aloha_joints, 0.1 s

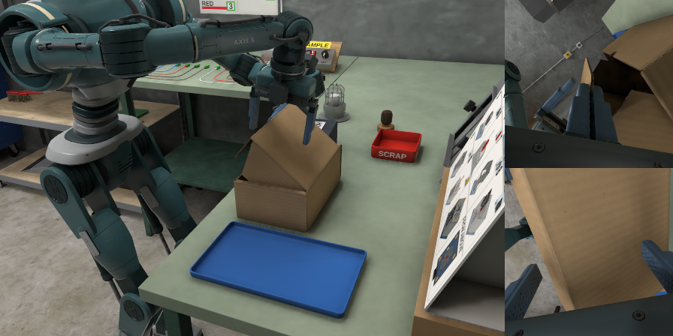R joints 96 14 -96 64 103 -95 -40, 533 -72 165, -15 -1 -99, 99 -1 -15, 110. L joints 40 32 -43 83 -54 66 -40, 479 32 141, -11 -99 -13, 78 0 -62, 2. Torso joints 429. Base. Camera 876 -905 549, -39 79 -46, 91 42 -5
[0.707, 0.553, -0.758, 1.450, -0.936, 1.155, -0.700, 0.02, 1.677, 0.252, -1.669, 1.123, 1.802, -1.650, -0.696, 1.00, 0.429, 0.000, 0.000, 0.000]

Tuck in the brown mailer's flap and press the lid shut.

[0.710, 0.556, -0.760, 1.453, -0.941, 1.155, -0.700, 0.00, 1.645, 0.262, -1.672, 1.143, 1.782, -1.618, -0.688, 0.91, 0.429, 0.000, 0.000, 0.000]
